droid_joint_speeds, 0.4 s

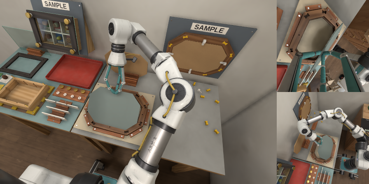R joints 133 20 -111 69 -40 111 48, 522 -35 1010, -49 0 -87, -87 -1 49, 1, tips 0 -10 200, 4 3 199, -4 3 199. Torso joints 171. Base. Camera 186 -238 1583, 53 13 -84, 25 -97 1

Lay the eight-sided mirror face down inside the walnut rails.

[-0.20, -0.09, -0.13, -0.22, -0.07, -0.08, -0.22, 0.99, 0.000, 0.000, 0.000, 0.000, 0.000, 0.000, 0.000, 0.000, 0.000, 0.002, 0.000, 0.000, 0.000]
